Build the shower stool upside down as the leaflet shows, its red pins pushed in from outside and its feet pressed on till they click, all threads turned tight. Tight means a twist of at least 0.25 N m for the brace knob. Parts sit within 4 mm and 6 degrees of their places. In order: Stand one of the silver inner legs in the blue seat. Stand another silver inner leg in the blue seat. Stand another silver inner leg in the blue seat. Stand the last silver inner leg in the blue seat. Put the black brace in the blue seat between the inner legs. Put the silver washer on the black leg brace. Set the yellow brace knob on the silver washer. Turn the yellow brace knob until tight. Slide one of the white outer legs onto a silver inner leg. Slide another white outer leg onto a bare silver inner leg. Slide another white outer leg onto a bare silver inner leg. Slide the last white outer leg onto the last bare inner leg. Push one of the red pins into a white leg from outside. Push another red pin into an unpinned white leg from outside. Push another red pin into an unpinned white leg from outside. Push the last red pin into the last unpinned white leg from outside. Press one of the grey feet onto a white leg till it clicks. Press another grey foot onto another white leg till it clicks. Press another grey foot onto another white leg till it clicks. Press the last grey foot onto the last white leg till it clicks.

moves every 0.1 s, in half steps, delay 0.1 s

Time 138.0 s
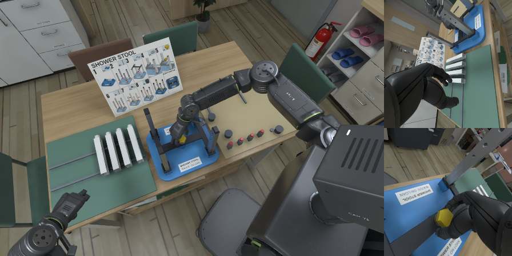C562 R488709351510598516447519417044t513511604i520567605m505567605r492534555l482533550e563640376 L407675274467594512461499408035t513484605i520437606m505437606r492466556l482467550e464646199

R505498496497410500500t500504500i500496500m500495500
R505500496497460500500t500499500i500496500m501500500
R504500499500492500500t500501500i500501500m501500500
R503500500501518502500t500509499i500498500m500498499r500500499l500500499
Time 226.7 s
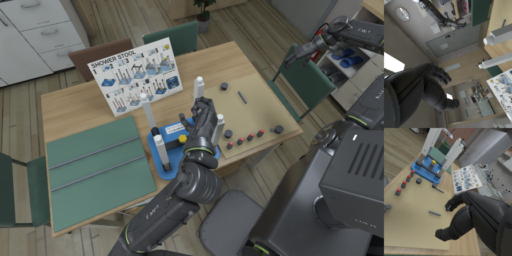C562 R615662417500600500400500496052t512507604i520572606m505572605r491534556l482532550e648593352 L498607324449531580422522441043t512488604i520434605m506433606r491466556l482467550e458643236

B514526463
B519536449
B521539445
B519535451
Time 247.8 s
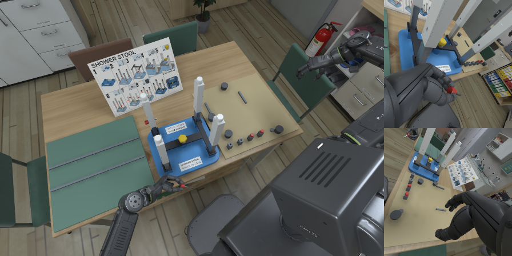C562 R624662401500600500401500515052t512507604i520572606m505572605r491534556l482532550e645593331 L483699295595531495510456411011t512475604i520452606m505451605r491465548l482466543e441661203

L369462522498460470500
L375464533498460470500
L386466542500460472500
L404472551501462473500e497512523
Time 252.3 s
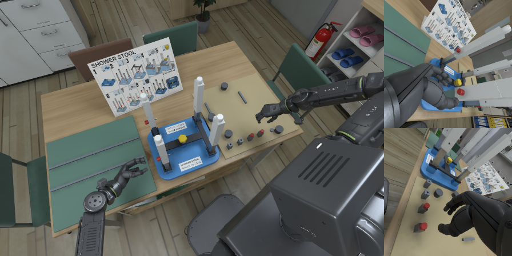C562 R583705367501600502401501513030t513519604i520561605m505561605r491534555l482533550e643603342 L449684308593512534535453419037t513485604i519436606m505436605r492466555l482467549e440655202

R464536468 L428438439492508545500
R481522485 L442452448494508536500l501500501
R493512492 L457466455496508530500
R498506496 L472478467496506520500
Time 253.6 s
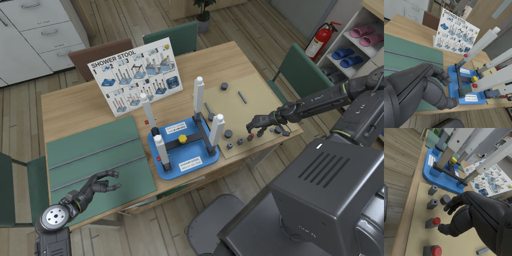C562 R576713362500600500401500516030t513519604i520561605m505561605r491534555l482533550e641611348 L434673294586544526544461419036t513485604i519437606m505436605r492466555l482467550e440645196

R501542498t500503500i500498500m500497500
R503528500t500505500i500496500m500495500
R501514498t500505500i500496500m500495500
R501504498t500505500i500496500m500495500
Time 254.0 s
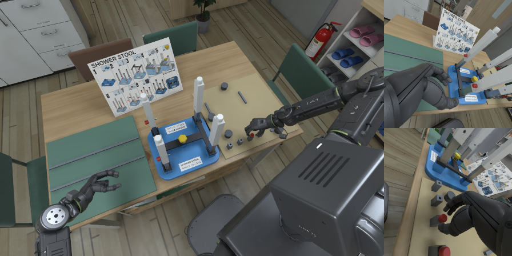C562 R576720362500600499401500516024t513522604i520558605m505557605r491534555l482533550e641616350 L434673294586544526544461419036t513485604i519437606m505436605r492466555l482467550e440645196

Rt500504500i500495500m500495500
Rt500504500m500495500
Rt500504500i500495500m500495500
Rt500499500i500495500m500494500
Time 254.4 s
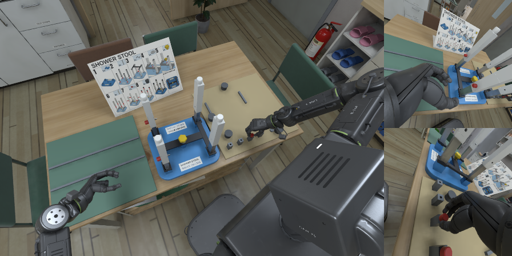C562 R576720362500600500401500516014t513526605i520553605m505552606r491534555l482533550e641616350 L434673294586544526544461419036t513485604i519437606m505436605r492466555l482467550e440645196

Rt500502499i500499499m500499499
Rt500508498i499498499m500497498r500500499
R504496498t501514496i499497498m499496497r500500497l501500498
R501468498t501515495i499495498m499494497
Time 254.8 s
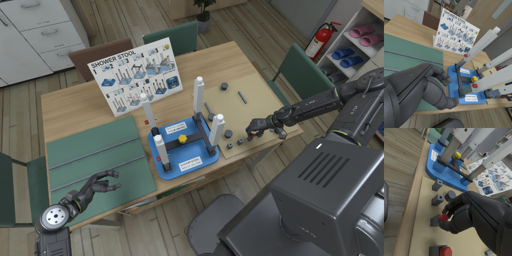C562 R576720362500600500401500516012t513526604i520552605m506550605r491534555l482533550e641616350 L434673294586543526544461419036t513485604i519437606m505436605r492466555l482467550e440645196

R500440503500500503500i499494498 L501498498
R488424524500496510500t501512496i499493498r500500498l500500498
R474430551496494520500r500500498
R458452577492492532500i499492498r500500498l500500498
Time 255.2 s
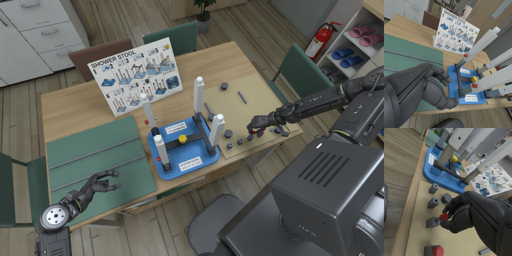C562 R575711364497600500401497515010t513529604i520553605m505550605r492534552l482533547e642609346 L434673294586543526544461419036t513485604i519437606m505436605r492466555l482467550e440645196

R448474589488492540500
R444488588486494546500r500500498l501501498
R441492579487498548500
R443492564487502548500
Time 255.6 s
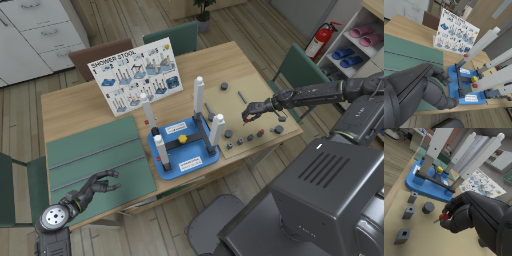C562 R565706378475596492404476511010t513529604i520553605m505550605r492534550l482534545e645625348 L434673294586544526544461419036t513485604i519437606m505436605r492466555l482467550e440645196

R444492553485504547500r500501498l500500498
R446490541483506546500e492624494
R448488532482508545500e480610496
R450486524479510545500
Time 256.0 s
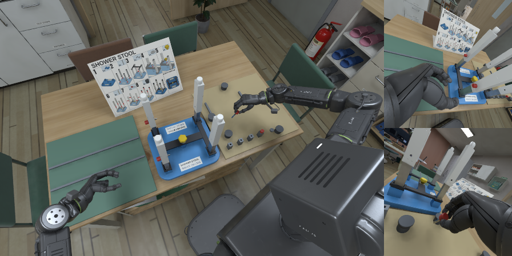C562 R555704387449585483414452516010t513529604i520553605m505550605r492534548l482534543e644647348 L434673294586544526544461419036t513485604i519437606m505436605r492466555l482467550e440645196

R452484515478510544500
R454480509476510542500r500501499l500501500
R457478506474510541500
R458476502473508540500
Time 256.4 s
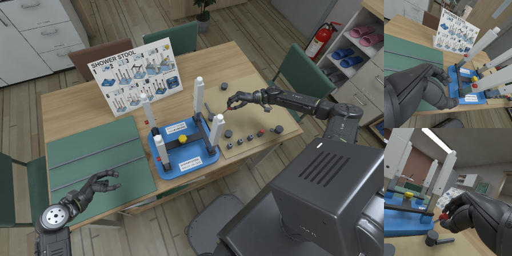C562 R545700390429566476430435528010t513529604i520553605m505550605r492535547l482535543e640661346 L434673294586544526544461419036t513485604i519437606m505436605r492466555l482467550e440644196

R459474500473506540500
R459472500473504540500
R459472500473504540500
R459472500473502540500
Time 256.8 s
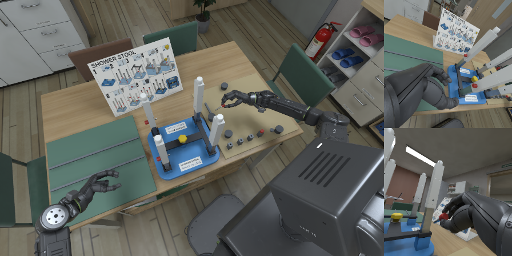C562 R537695390415543469447426542010t513529604i520553605m505550605r492535547l482535543e634672345 L434673294586544526544461419036t513485604i519437606m505436605r492466555l482467550e440644196

R460472501474500541500
R460476501474498541500
R463482501478498539500
R470490499482498532500
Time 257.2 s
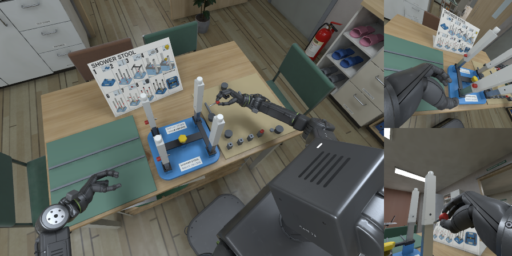C562 R530690390408516464465423554010t513529604i520553605m505550605r492535547l482535543e624681343 L434673294586544526544461419036t513485604i519437606m505436605r492466555l482467550e440644196

R481496498488500524500t500511496i498491497m501495498r499501500
R490498497491500514500
R497498497497502507500
hold
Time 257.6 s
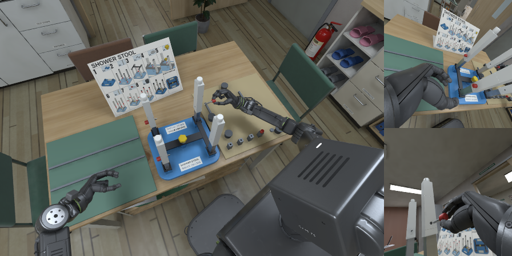C562 R526689390407501463475423559011t513528604i520552605m506550605r491536547l482535543e619686342 L434673294586544526544461419036t513485604i519437606m505436605r492466555l482467550e440644196

hold
hold
hold
R491500495499502502500
R481500492497506503500
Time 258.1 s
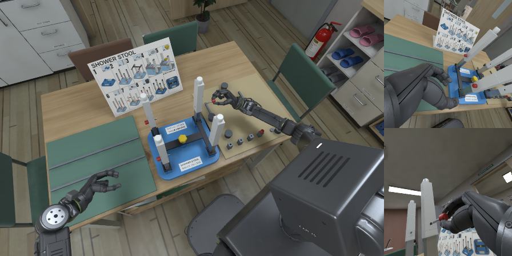C562 R526689390407500464476423560011t512528604i520552605m506550605r491536547l482535543e619686342 L434673294586543526544461419036t513485604i519437606m505436605r492466555l482467550e440644196

R473502489499506504500
R472500487500506503500
R472500487
R469500485
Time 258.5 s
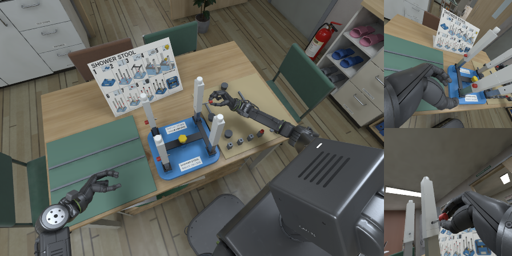C562 R521689389406498467480423561011t512528604i520552605m506550605r491536547l482535543e616689340 L434673294586543526544461419036t513485604i519437606m505436605r492466555l482467550e440644196

R466500485
R463498483
R467498484
R474498487
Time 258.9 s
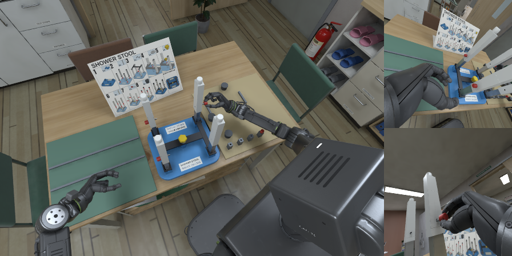C562 R515689386406498467480423561011t512528604i520552605m506550605r491536547l482535543e613691340 L434673294586544526544461419036t513485604i519437606m505436605r492466555l482467550e440644196

R484498492
Rt502512497m499496499
hold
hold
